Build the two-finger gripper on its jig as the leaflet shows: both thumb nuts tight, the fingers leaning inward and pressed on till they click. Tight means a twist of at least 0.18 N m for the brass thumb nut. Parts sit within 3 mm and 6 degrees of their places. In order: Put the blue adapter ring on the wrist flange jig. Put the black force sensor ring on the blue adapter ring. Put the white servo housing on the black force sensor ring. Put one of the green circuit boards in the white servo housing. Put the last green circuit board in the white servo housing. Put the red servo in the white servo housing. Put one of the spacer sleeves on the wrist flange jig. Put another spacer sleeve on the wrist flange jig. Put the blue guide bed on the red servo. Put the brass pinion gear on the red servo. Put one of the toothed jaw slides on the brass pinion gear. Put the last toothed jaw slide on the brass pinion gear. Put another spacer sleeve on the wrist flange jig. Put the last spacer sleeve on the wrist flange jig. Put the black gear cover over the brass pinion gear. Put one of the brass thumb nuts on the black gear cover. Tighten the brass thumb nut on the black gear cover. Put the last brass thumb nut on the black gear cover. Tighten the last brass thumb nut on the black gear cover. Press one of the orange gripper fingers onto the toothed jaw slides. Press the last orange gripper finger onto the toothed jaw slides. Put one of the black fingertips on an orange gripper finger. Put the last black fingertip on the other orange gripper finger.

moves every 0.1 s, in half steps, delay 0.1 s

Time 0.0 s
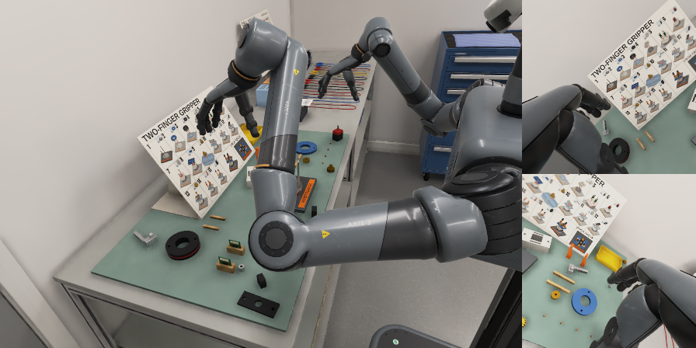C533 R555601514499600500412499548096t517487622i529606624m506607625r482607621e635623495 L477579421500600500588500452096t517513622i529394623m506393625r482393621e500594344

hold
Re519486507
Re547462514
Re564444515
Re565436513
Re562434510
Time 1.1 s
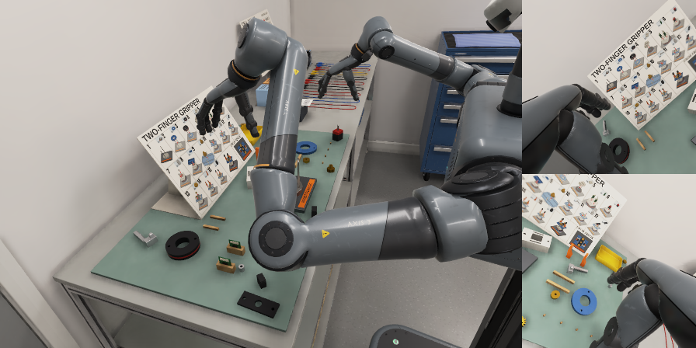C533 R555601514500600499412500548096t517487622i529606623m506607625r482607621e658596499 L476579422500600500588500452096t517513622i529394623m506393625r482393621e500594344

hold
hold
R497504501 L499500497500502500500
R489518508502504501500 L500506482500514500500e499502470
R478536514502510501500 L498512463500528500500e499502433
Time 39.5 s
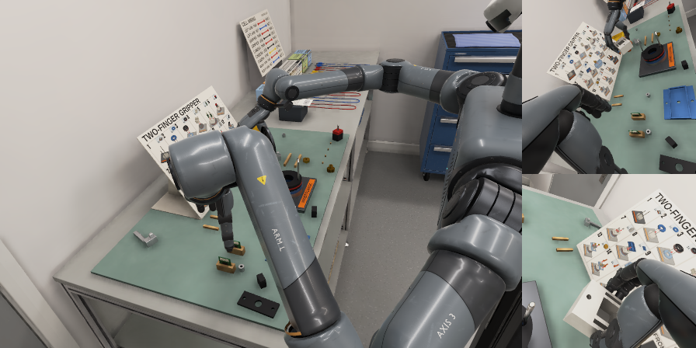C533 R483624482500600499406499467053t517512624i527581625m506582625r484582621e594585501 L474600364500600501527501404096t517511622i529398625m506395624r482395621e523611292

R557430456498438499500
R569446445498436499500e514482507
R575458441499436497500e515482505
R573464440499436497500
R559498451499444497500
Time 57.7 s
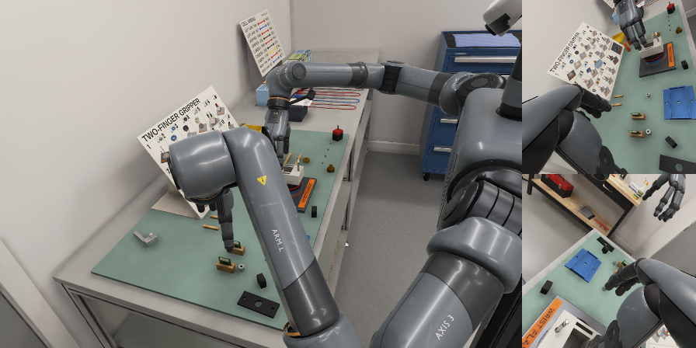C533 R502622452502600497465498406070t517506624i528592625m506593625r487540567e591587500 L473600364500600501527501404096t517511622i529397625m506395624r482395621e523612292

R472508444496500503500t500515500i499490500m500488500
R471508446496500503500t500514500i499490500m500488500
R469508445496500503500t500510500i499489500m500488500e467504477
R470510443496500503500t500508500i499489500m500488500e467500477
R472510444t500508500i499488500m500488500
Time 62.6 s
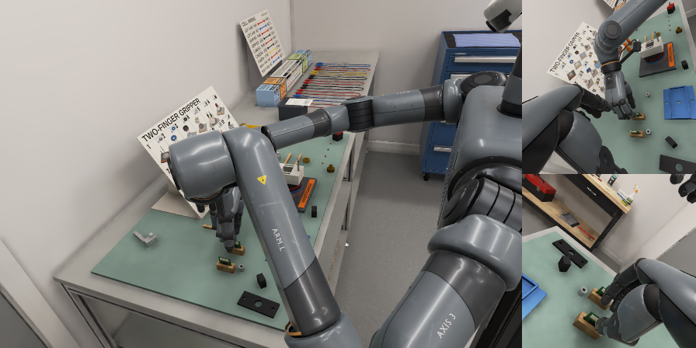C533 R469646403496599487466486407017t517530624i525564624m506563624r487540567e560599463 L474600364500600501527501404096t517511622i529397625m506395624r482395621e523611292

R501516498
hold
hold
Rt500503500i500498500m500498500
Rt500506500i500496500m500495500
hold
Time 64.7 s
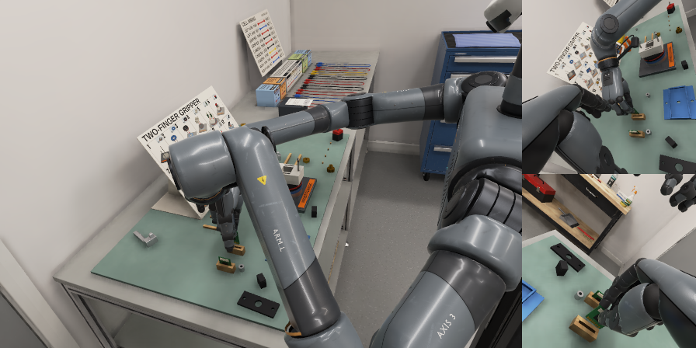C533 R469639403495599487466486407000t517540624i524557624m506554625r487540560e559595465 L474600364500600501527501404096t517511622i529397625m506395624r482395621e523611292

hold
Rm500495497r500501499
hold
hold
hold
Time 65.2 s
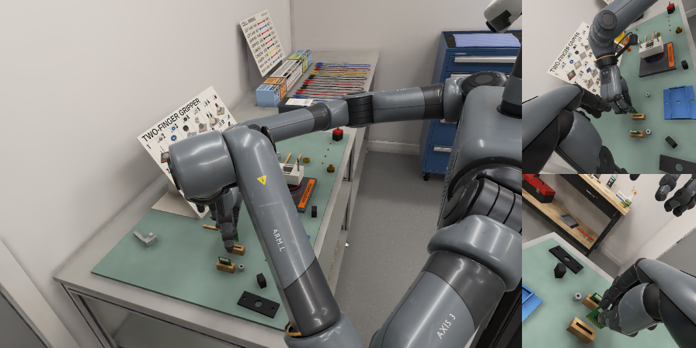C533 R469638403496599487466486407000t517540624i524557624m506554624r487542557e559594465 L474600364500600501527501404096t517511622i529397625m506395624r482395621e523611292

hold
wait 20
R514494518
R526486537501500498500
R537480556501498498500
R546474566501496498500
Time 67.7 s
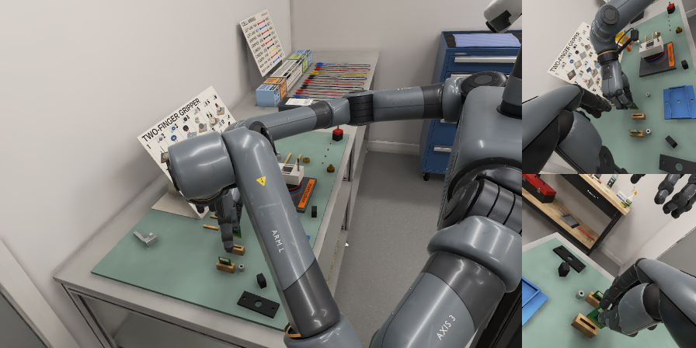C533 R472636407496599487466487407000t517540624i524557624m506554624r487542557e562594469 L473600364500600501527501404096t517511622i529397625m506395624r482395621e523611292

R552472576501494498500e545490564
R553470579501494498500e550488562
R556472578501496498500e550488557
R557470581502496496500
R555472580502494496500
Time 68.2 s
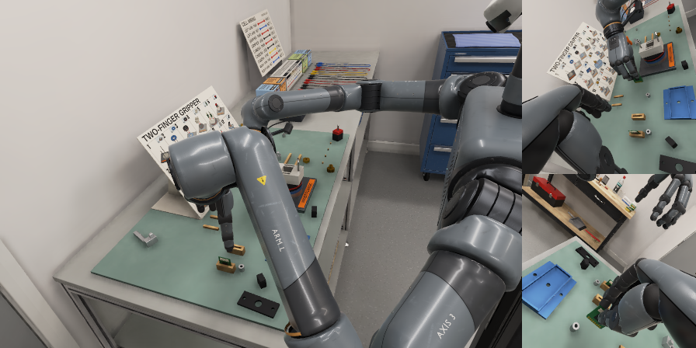C533 R487628429497599488470488405000t517540624i524557624m506554624r487542557e577592489 L474600364500600501527501404096t517511622i529397625m506395624r482395621e523611292

R553472579501494498500
R555472580501494498500
R555472580502494496500e551480533
R550482571
R541492558501496498500
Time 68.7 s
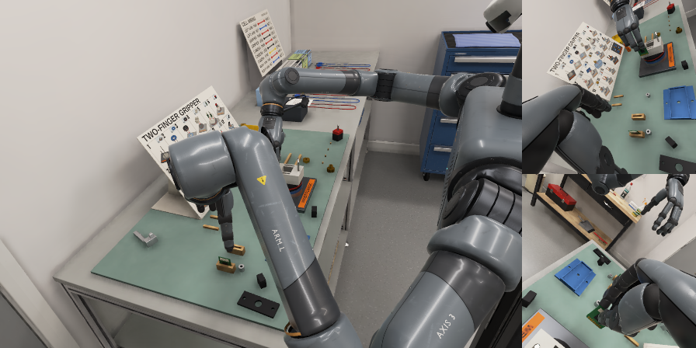C533 R500621449498599490474490404000t517540624i524557624m506554624r487542557e589589498 L474600364500600501527501404096t517511622i529397625m506395624r482395621e523611292

R523512535
R508524515
R501520503
R500506500501500498500
hold
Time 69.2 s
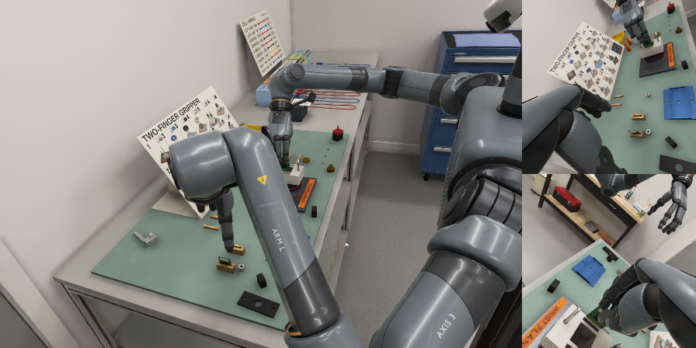C533 R506624457499599490476490404000t517540624i524557624m506554624r487542557e595590501 L473600364500600501527501404096t517511622i529397625m506395624r482395621e523611292

hold
R500500500
hold
hold
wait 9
Rt502511496i500494498m500496498r500501499
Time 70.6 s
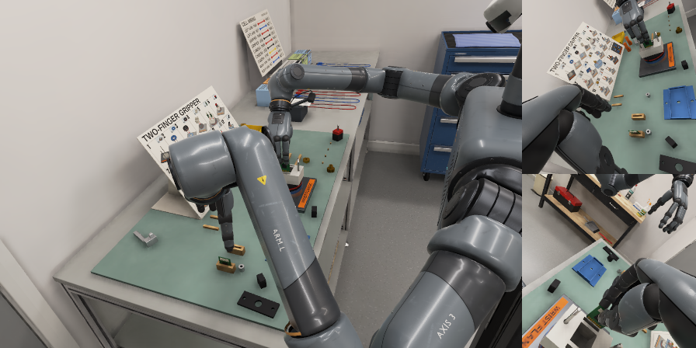C533 R506624457500600490476490403000t517540624i524557624m506554624r487542557e595590501 L474600364500600501527501404096t517511622i529397625m506395624r482395621e523611292

hold
hold
hold
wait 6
R500506500
R499512502498500499500
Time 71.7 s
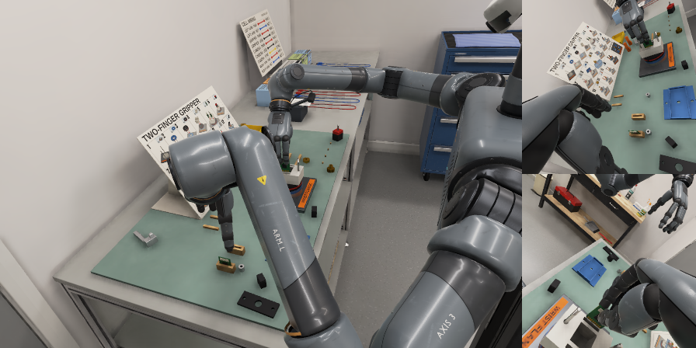C533 R506624457500600490476490403000t517540624i524557624m506555624r486543556e595590501 L474600364500600501527501404096t517511622i529397625m506395624r482395621e523611292

R499514502
R499510502
R500506500
hold
hold
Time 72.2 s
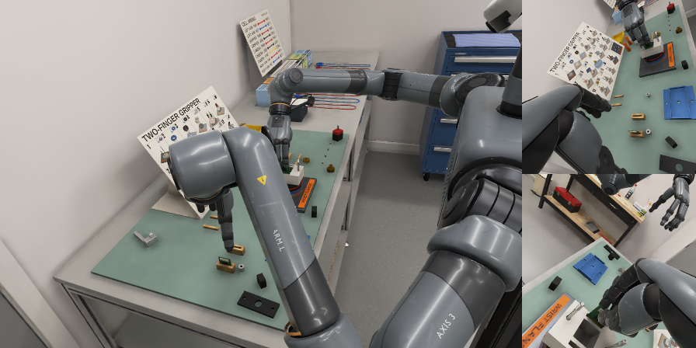C533 R506627458500599489476490404000t517540624i524557624m506555624r486543556e595591501 L474600364500600501527501404096t517511622i529397625m506395624r482395621e523611292

hold
hold
hold
Rt500510496
hold
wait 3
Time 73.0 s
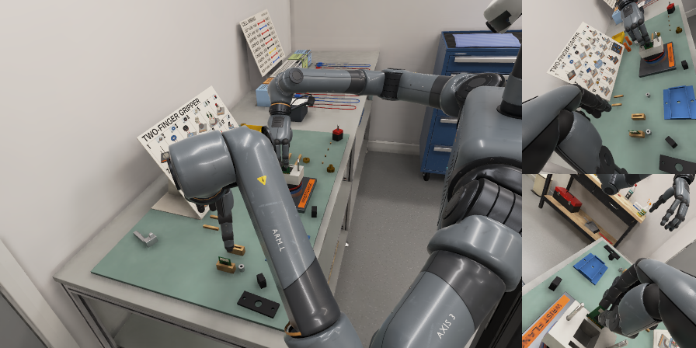C533 R506627458500599489476490404000t516540623i524556624m506555624r486543556e595592501 L474600364500600501527501404096t517511622i529397625m506395624r482395621e523611292

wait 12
Rt502510497
hold
hold
hold
R502510501500498500500
R502522501
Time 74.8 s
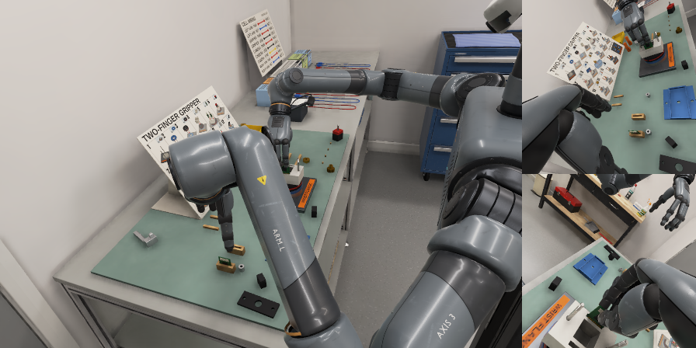C533 R506627458500599489476490404000t517539623i524556624m506554624r486543556e595592501 L474600364500600501527501404096t517511622i529397625m506395624r482395621e523611292

R502524501502498501500
R502520501
R500516500
R500512500
hold
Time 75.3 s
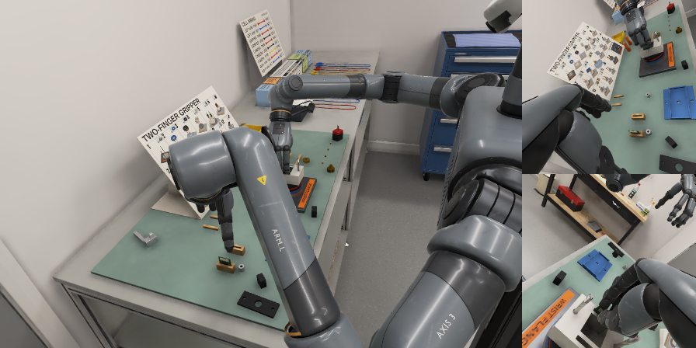C533 R506633458500600490477490403000t517539623i524556624m506554624r486543556e595594500 L474600364500600501527501404096t517511622i529397625m506395624r482395621e523611292

R500502500
hold
hold
hold
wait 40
Rt500510497m500497499
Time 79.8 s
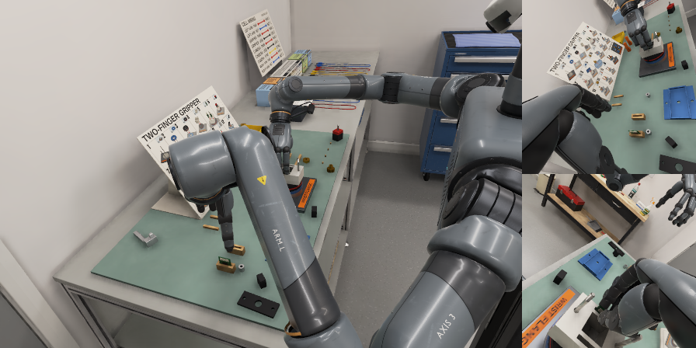C533 R506633458500600490477490403000t517539623i524556624m506554624r486543556e595594500 L474600364500600501527501404096t517511622i529397625m506395624r482395621e523611292

hold
hold
hold
Lr500501500
Lt500501500i500497499r502518501
Lt500502500m500499500r504547489
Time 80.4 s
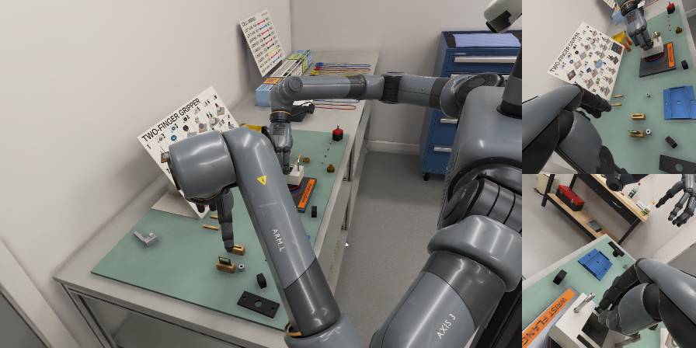C533 R506633458500600490477490403000t516540624i524556624m506555625r486543556e595594500 L474600364500600501527501404096t517511622i529397625m506395624r482395621e523611292

Li500497499m500498500r505560460
Lr503541452
Lr501515464
hold
Lr500501494
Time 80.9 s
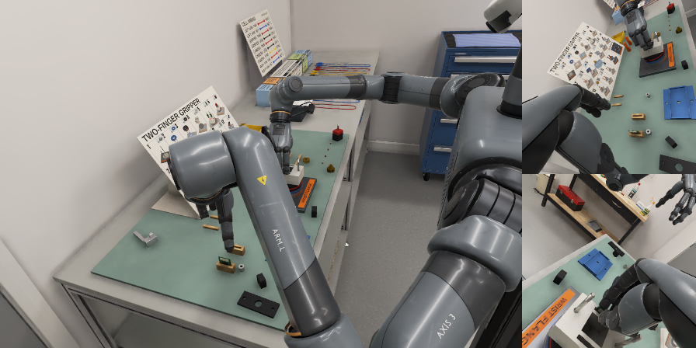C533 R506633458500600490477490403000t516540624i524556624m506555625r486543556e595594500 L474600364500600501527501404096t517513622i529394623m506393624r487460573e523611292

Lr500500495
L500500500e509474478
Lr500499498e517446455
Le523434449
Le521428457
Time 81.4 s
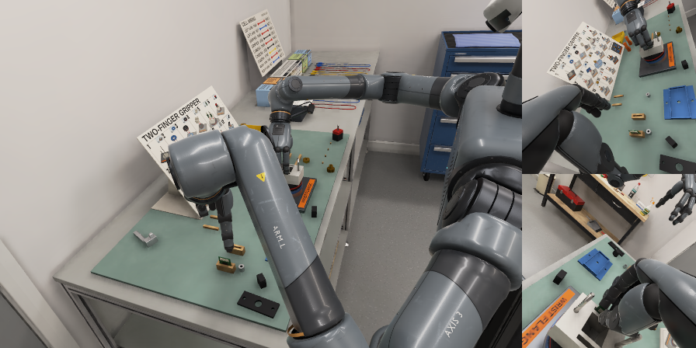C533 R506633458500600490477490403000t516540624i524556624m506555625r486543556e595594500 L473600364500600500527500404096t517513622i529394623m506393624r487460567e525605287

Le522430464
L498500499e524426469
Le525426472
Le525428481
Le521438488
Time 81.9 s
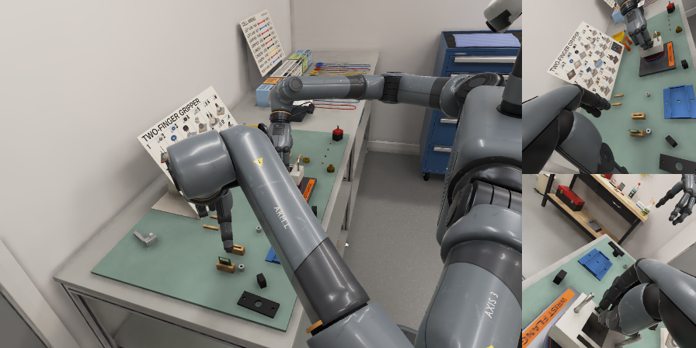C533 R506633458500600490477490403000t516540624i524556624m506555625r486543556e595594500 L474600364500600500526500404096t517513622i529394623m506393624r487460566e533581277

hold
hold
R500500500t502510497m500496498
hold
hold
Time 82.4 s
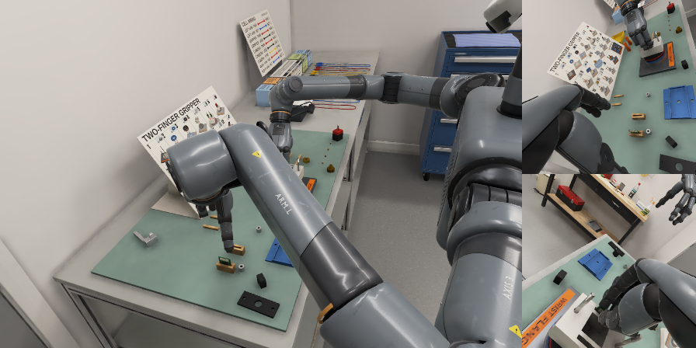C533 R506633458500600490477490403000t516540624i524556624m506555625r486543556e595594500 L473600364500600501526501404096t517513622i529394623m506393624r487460566e534577276

Rt501506498i500496499m500497499
Rt500501500i500499500m500499500
Rt500499500i500501500m500501500
Rt500499500i500502500m500502500
Rt500498500i500502500m500503500
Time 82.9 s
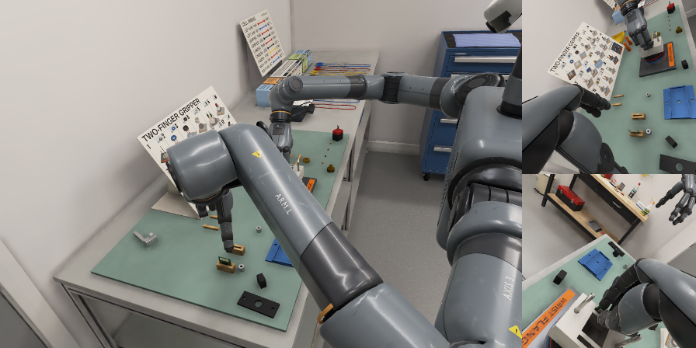C533 R506633458500600490477490403001t517538624i524557625m506555625r486543556e595594500 L474600364500600501526501404096t517513622i529394623m506393624r487460566e534577276

Rt500498500i500503500m500503500
Rt500494500i500504500m500505500r500499503
Ri500503500r500498506
Ri500501500r500497507
Rr500499506
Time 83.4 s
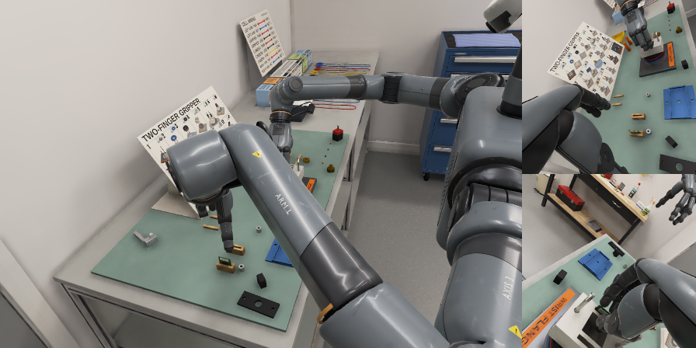C533 R506633458500600490477490403012t517533624i525562625m506561625r487542559e595594500 L474600364500600501526501404096t517513622i529394623m506393624r487460566e534577276

R500492500r500500504 L499504502t500496501i500504501m500505500
R500472500r500500503 L497516510502506501500t500490501i499510501m500511500
R500450500e496474503 L494526517502512501500t500490501i499512501m500512500
R501434503e498468504 L491530518504516502500t500489500i499512500m500512500
R510428511500508500500e509466509 L493532519504518502500t500487500i499511500m500512500
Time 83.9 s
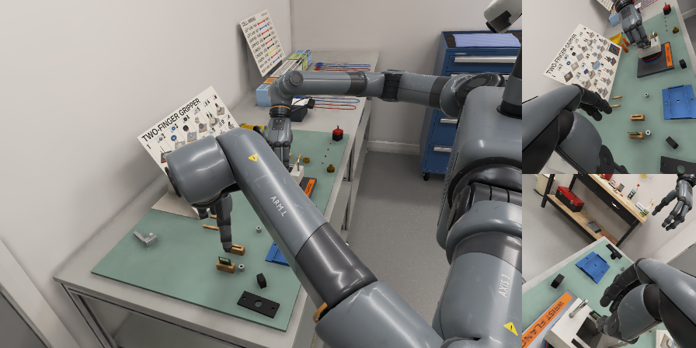C533 R506625458500600490477491403013t517532624i525561625m506562625r487540566e595590501 L472604367499600501521501402081t517503623i528406625m506405624r487460566e532577277

R530432530502524501500 L493532519504518502500t500487500i499511500m500512500e484514510
R550442549503538499500 L493528519504516500500t500487500i499511500m500512500e480520513
R563458562503544499500 L497528521504516500500t500488500i499511500m500512500e477528516
R570472567503546499500 L495530520504516502500t500489500i499512500m500512500
R570476567504546497500 L493532519504516502500t500491500i499512500m500512500
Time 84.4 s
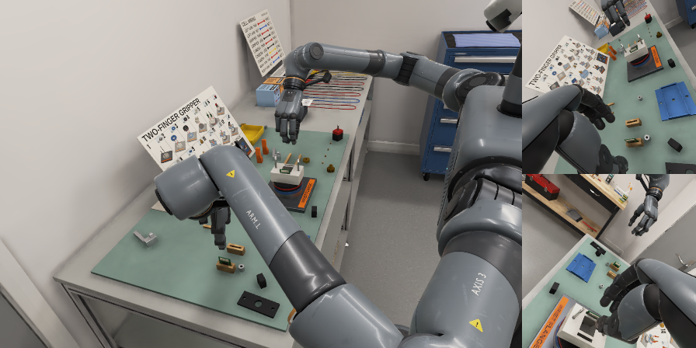C533 R515611468497600493454492412013t517532624i525561625m506562625r487540567e611581506 L471611372500600505506505400046t517485623i526422625m506422624r487460566e528581280

R568478566504544497500 L493532519504516500500t500491500m500510500
R568478566504544497500 L491530518504516500500t500491500i499506500m500505500
R570478567502546496500 L493530519502518501500t500500499
R570478567502546496500 L493530519502516501500t501492498i499508498m500506498r500500498
R566480565503542495500 L493530519504516500500t500498500i500501500m500501500r500500501
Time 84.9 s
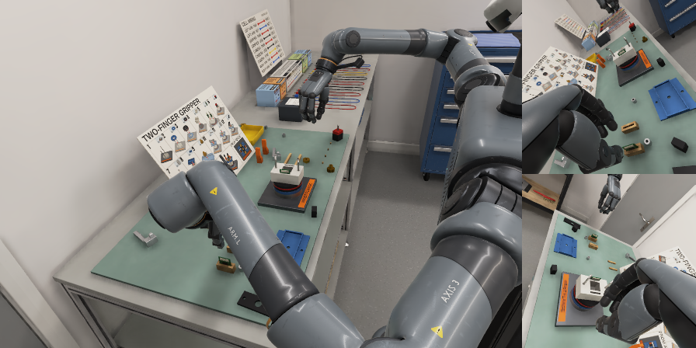C533 R536604489497600497417496444013t517532624i525561625m506562625r487540567e647564502 L468621378500600508488508401021t517473623i525436625m506435624r487460566e521593287

R562480561503540495500 L491530518504516500500t500496499i500503499m500502499r500501500
R553482552502534496500 L491530518503516499500t499503501i500497501m500498501r500500501
R541488540501524498500 L491532518503516499500t500501500i500499500m500500501
R526492528501512498500 L493532519503518499500t500493499i500503499m500503499r500499498
R511498514501504498500 L492530521504518500500t500501501i500499500m500499500r500500501
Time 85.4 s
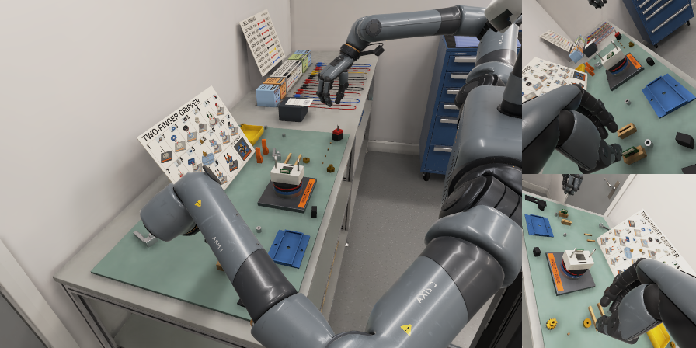C533 R550599503499600499404498472013t517532624i525561625m506562625r487540567e659551491 L466629383503599511473512405016t517470623i525438624m506437625r487460567e516600295

L490530520504516500500t500501501r500500501
L491528518503514499500m500498501
R501498498500500500500 L494522513500510500500
L498512508
hold
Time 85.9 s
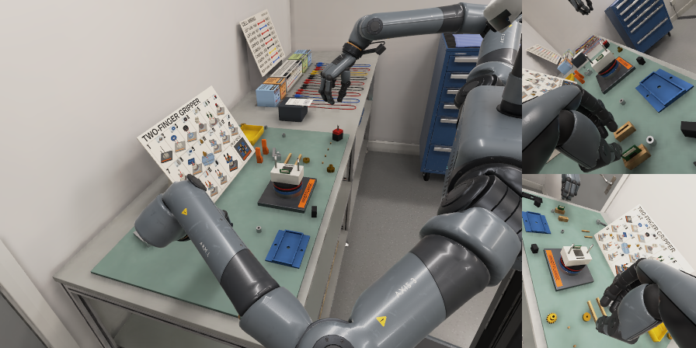C533 R551599504499600499404499473013t517532624i525561625m506562625r487540567e659550491 L464636387505599513461514409016t517470623i525437625m506436625r487460567e514604301

L501498498502500501500
hold
hold
L499518502
L500534504
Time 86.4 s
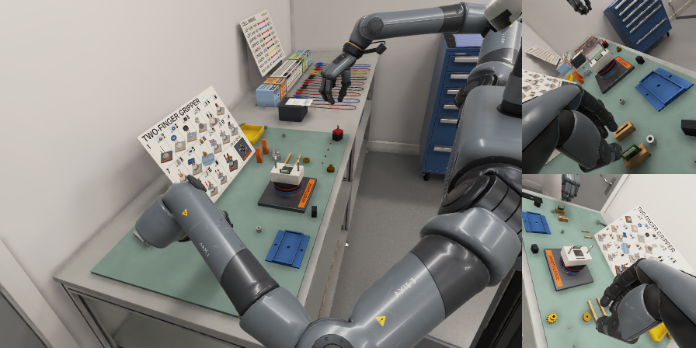C533 R551599504499600499404499473013t517532624i525561625m506562625r487540567e660550490 L464637387504599514460514409016t517470624i525437625m506437625r487460567e514605301

L501542503
L499542502
L500538500
R500500500 L500530500e500502500
L500516500e498498499
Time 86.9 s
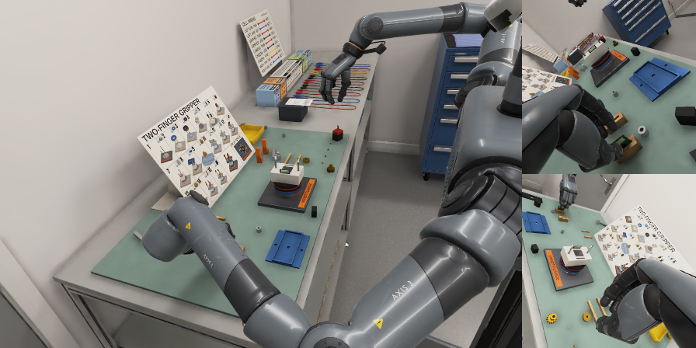C533 R551599504499600499404499473013t517532624i525561625m506562625r487540567e659551490 L464648388505599514461514409016t517470624i525437625m506437625r487460567e515608302

hold
hold
Lt500497500i500502500m500503500
Lt500495500i500505500m500505500
Lt500495500m500505500
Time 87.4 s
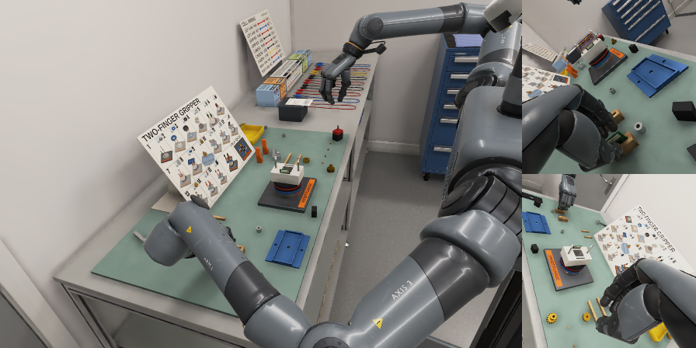C533 R551599504499600499404499473013t517532624i525561625m506562625r487540567e659551491 L464649388504599514460514409014t517468624i525438625m506438625r487460567e515608302

Lt500496500i500505500m500505500
Lt500496500i500505500m500505500
Lt500496500i500505500m500505500
Lt500496500i499505500m500505500
Lt500498499i500502499m500501499
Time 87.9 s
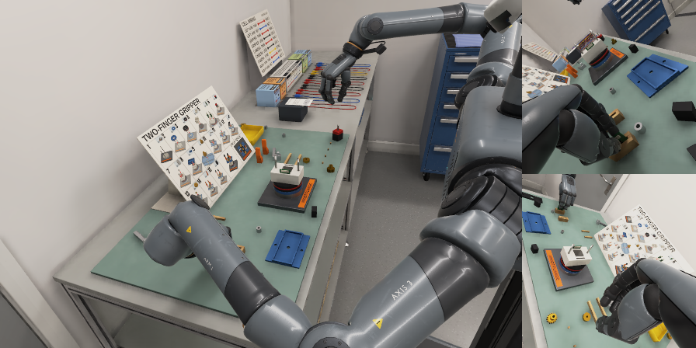C533 R551599504499600499404499473013t517532624i525561625m506562625r487540567e659551491 L464649388504599514460514409001t517463624i524445625m506446625r487460567e515608302

Lt500494497i500503498m500502497r500500498
Lt501489496i500504498m500504497r500500497
L500498500r500500497
L502488501r500500497
L502476501t501491497i500505498r500500497
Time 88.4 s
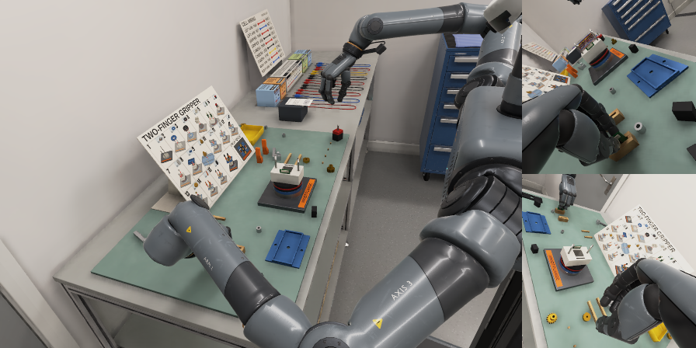C533 R551599504499600499404499473013t517532624i525561625m506562625r487540567e659551491 L464648388505599514461514409000t517461623i524445625m506446624r487459563e514608302

L500464500t501492497r500500497
L500460500r500500497
L500462500
L500468500r500499497
L500482500
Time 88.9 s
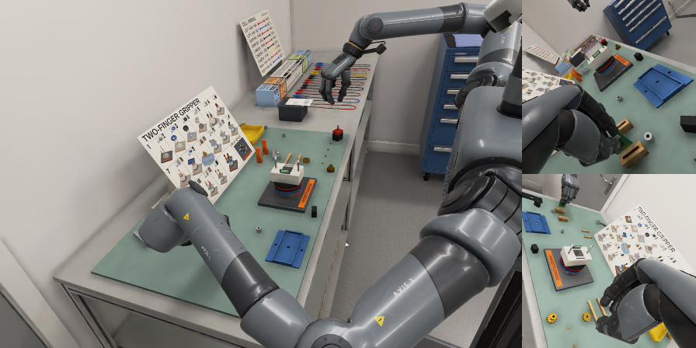C533 R551599504499600499404499473013t517532624i525561625m506562625r487540567e659551491 L464639388504599514460514409000t517462623i524445624m506446624r487459559e514605301

hold
L500500500r500499499
hold
L501496503
L506482510
L514466522
L526458543498500499500
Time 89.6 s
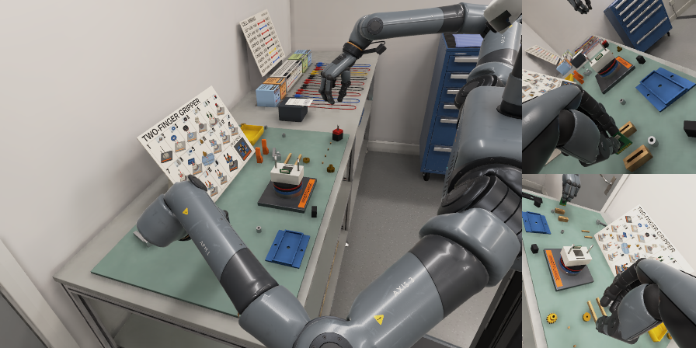C533 R551599504499600499404499473013t517532624i525561625m506562625r487540567e659551491 L464636389505599514461514409000t517462623i524445624m506446624r486458557e513604302

L538458565
L547462578
L549466582500502500500
L550470584e479492543
L550470584500500500500
